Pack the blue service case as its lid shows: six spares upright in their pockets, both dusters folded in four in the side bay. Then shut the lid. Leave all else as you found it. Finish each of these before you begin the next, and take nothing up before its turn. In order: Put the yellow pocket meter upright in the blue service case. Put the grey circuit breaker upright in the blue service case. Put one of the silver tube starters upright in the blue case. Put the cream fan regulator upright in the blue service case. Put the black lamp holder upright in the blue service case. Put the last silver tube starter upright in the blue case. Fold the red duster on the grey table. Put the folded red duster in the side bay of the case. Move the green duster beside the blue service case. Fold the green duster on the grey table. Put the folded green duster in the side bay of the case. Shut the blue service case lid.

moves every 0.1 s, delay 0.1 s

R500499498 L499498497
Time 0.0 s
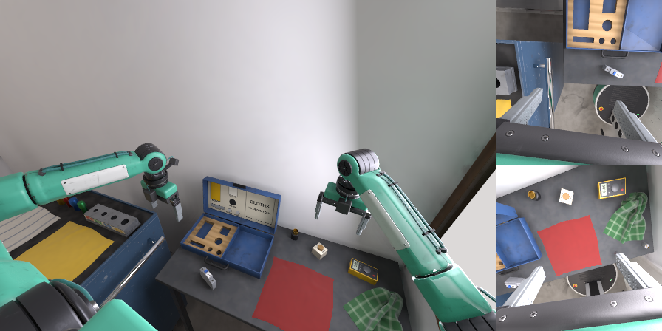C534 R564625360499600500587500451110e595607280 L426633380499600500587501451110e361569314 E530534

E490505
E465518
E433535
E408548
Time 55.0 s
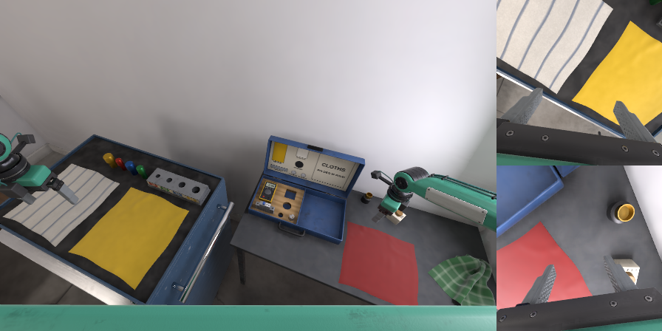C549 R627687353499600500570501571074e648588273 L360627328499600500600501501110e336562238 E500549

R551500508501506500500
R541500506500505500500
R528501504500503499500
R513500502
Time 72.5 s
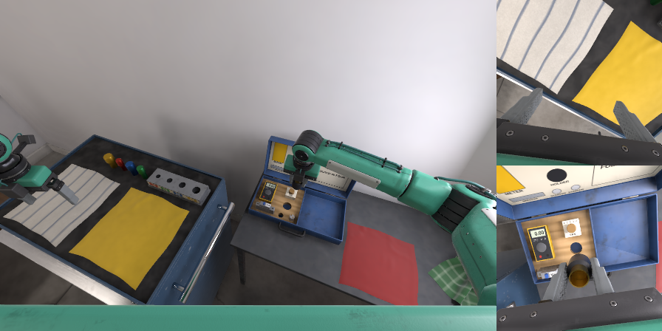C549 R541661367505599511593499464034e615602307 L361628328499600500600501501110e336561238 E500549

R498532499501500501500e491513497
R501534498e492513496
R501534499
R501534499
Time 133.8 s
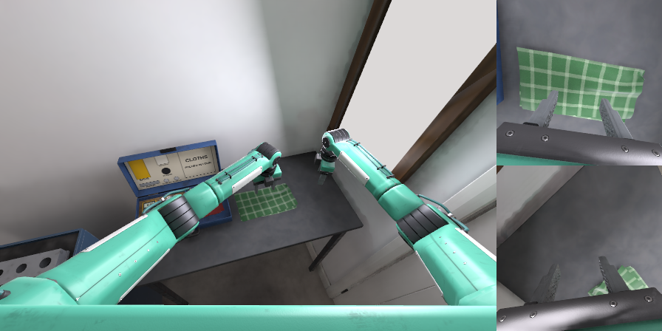C549 R574681392499600500476500403059e602617302 L512689378500600500596500528064e451619310 E500549

hold
hold
hold
L497499498
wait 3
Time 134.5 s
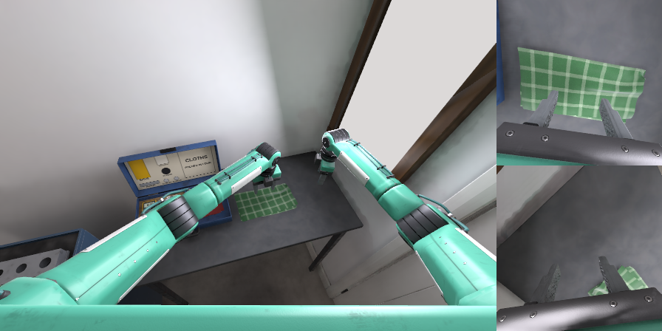C549 R574681392499600500476500403059e602617302 L512689378500600500596500528064e450620310 E500549

R499499499 L501512497
L504525496500501500500
L504533495
L502532496
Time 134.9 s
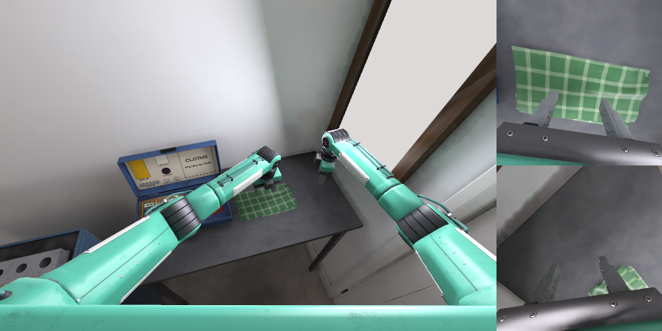C549 R574681392499600500476500403059e602617302 L513695377500600499596500527064e453620309 E500549

L501526497
L500515498501500500460
L499507499501501500460
L498503499500501499460
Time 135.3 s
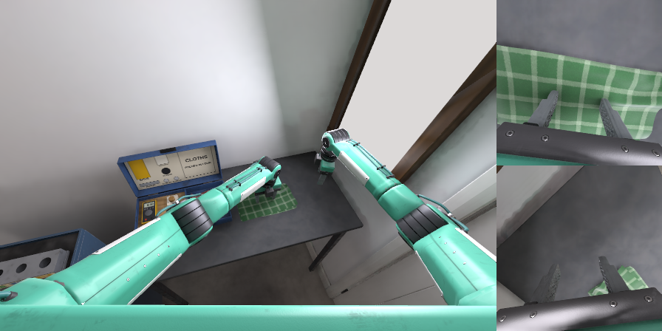C549 R574681392499600500476500403059e602617302 L514706377499600500596501527063e460619307 E500549

L498503498500500499490
L499503498500499500490
L499504498500500500490
L498505498500500500490
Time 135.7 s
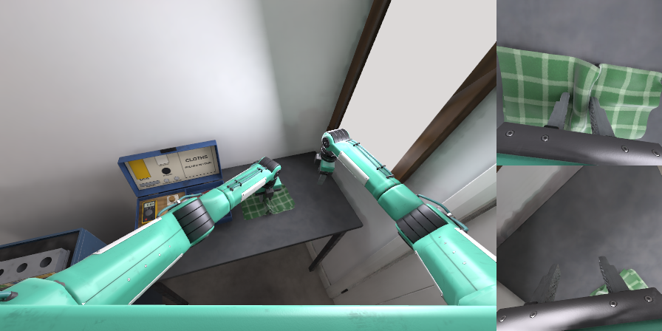C549 R574681392499600500476500403059e602617303 L514707377500600500597500526023e461619308 E500549

L497505497500500499493
L497505497500500499493
hold
L497503497
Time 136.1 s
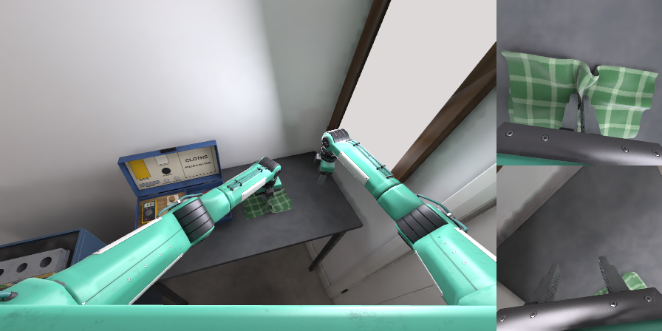C549 R574681392499600500476500403059e602617303 L514707378500600500597500526006e461619308 E500549

L497500497
L497497497
L498491497
L498484498500500500495
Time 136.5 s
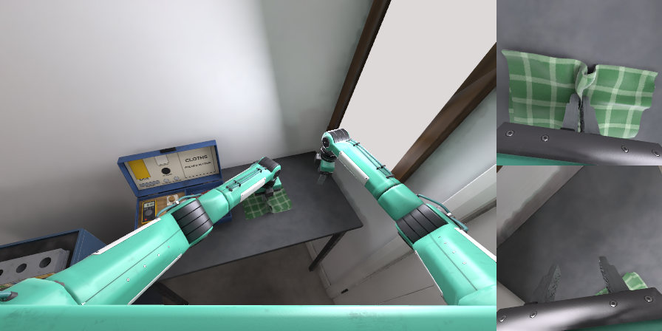C549 R574681392499600500476500403059e602617302 L514706377500600500597500526004e459620307 E500549

L498477499
L499471498e489497506
L499466498e488496508
L498463499
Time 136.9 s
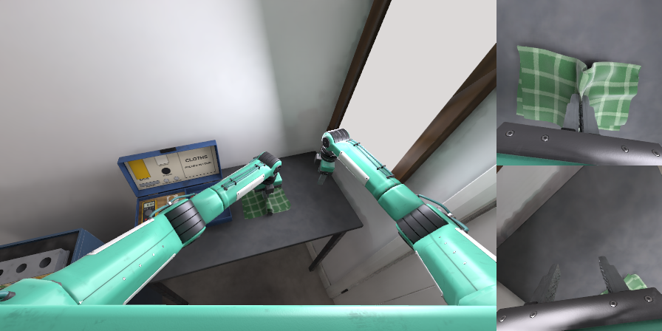C549 R574681392499600500476500403059e602617302 L514698377500600500597500526003e454621308 E500549

L498461499
L499460498500499500500
L499458498
L499456498
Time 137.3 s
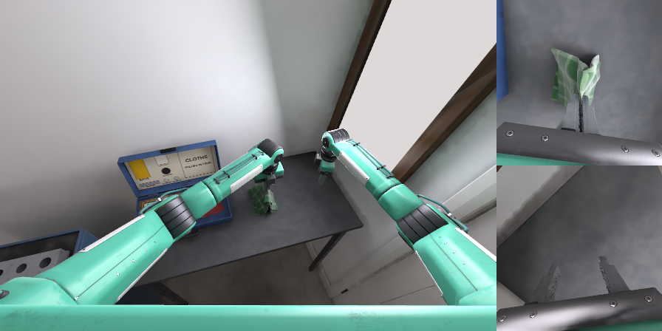C549 R574681392499600500476500403059e602617302 L514683377500600500597500526003e448620310 E500549

L499462499499499500500
L499471499
L499483499
hold
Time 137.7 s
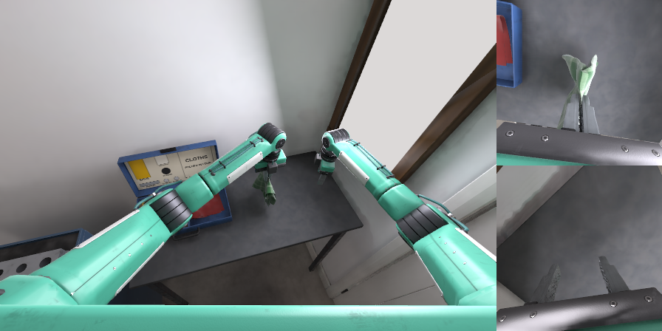C549 R574681392499600500476500403059e602617302 L514665377500600500596500528003e446617313 E500549

hold
hold
hold
hold
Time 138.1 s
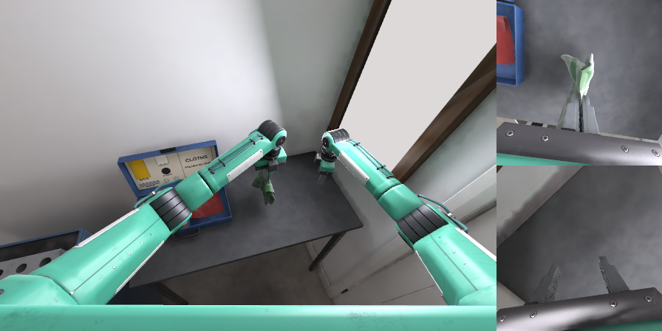C549 R574681392499600500476500403059e602617302 L514664377500600500596500528003e446616313 E500549

hold
hold
hold
hold
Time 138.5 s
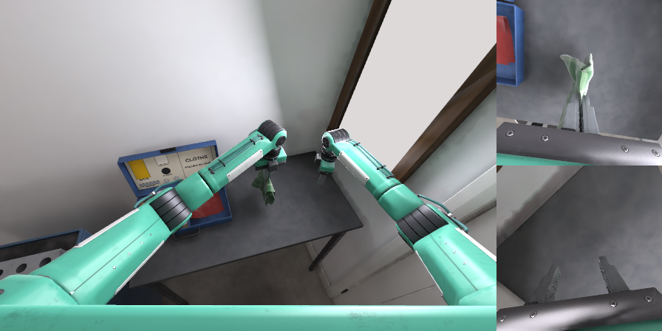C549 R574681392499600500476500403059e602617302 L514664377500600500596500528003e446616313 E500549

hold
hold
L485498498e487500502
L470497497
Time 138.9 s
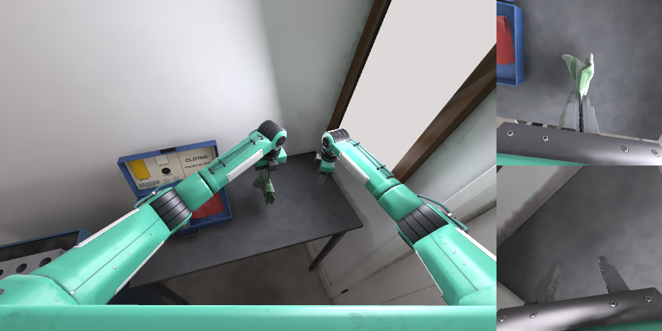C549 R574681392499600500476500403059e602617302 L514664377500600500596500528003e446617313 E500549

L459498497
L455498497
L454498497
L455497497
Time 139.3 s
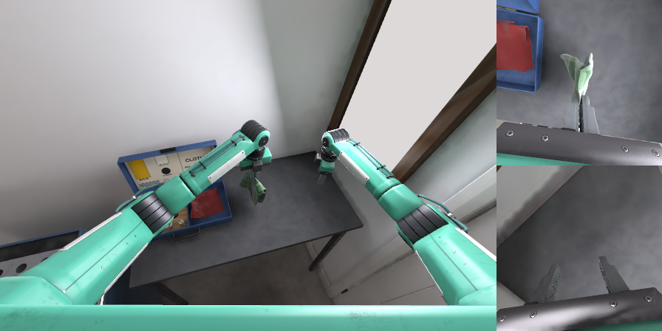C549 R574681392499600500476500403059e602617302 L499663376500600500596500528003e432620311 E500549

L454498497
L453499497e464500493
L454499498
L456503497
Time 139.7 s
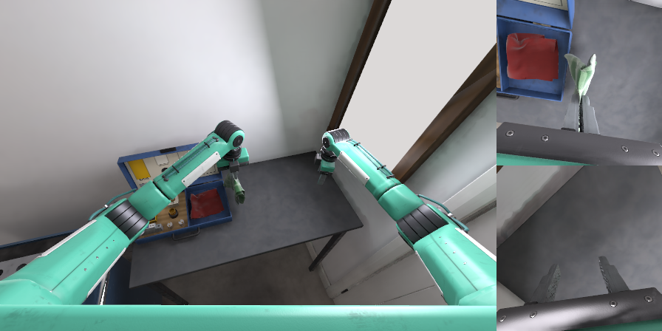C549 R574681392499600500476500403059e602617302 L479663375500600500596500528003e416621307 E500549

L467517497
L478529497
L483535496
L483535495
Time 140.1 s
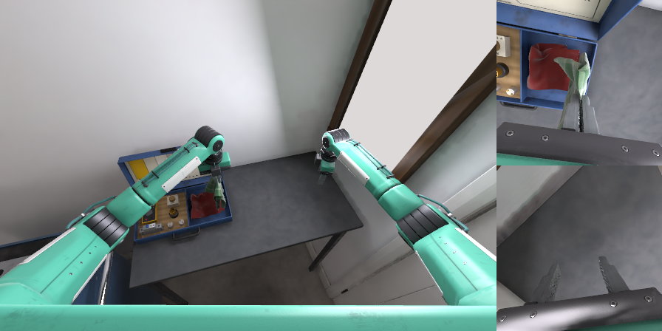C549 R574681392499600500476500403059e603617302 L466668374500600500596500528003e407623302 E500549

L479534493
L475531492
L474529492
L474528492
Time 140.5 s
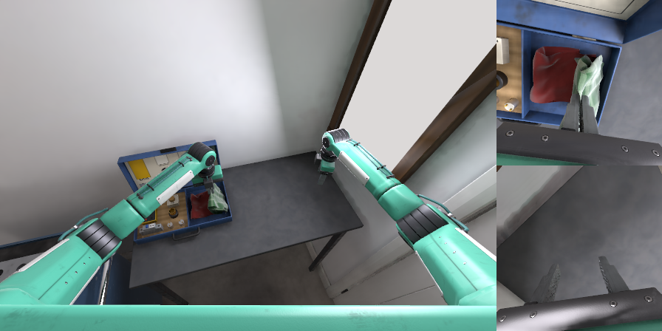C549 R574681392499600500476500403059e602617302 L456685371500600499596500528003e402627296 E500549

L475525492
L476522493e488500491
L478516494
L482511494500500500517
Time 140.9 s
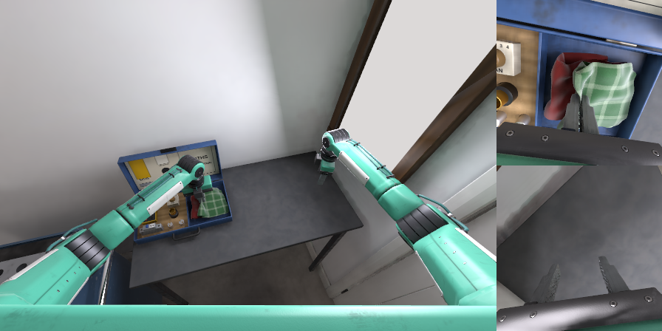C549 R574681392499600500476500403059e602617302 L446695368500600499596500528003e396629290 E500549

L489506495
L495501498
L498499499
L498497499
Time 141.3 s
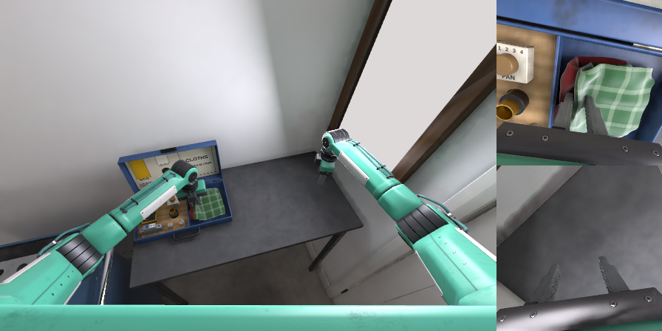C549 R574681392499600500476500403059e602617303 L440699367500600499596500528020e393629288 E500549

L494491497
L490483496500500500504
L491468496
L495453496500500500520
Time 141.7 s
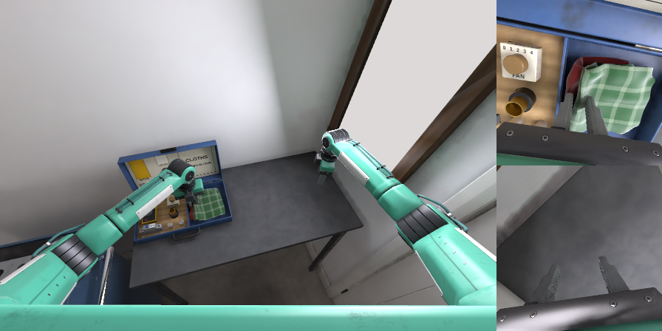C549 R574681392499600500476500403059e602617302 L437696366500600500596500528024e390628287 E500549

L497445495
L497443493500500500521
L496443492
L495442494500500500512e488482510
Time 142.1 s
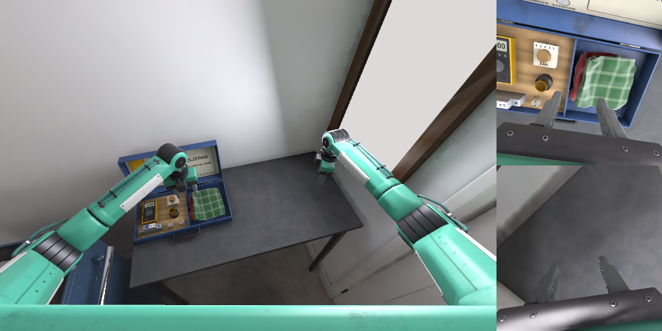C549 R574681392499600500476500403059e602617303 L436674364500600500596500528065e384623287 E500549

L491442501503500501500
L487446509506500502500
L482452521511500503500
L478460533514500504504
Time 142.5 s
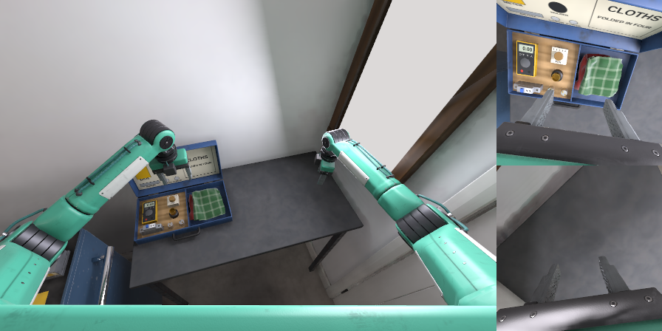C549 R574681392499600500476500403059e602617303 L433653364499600504596500528077e378615290 E500549

L475473543510500503500
L477488546505500502500
L482497541
L488501529
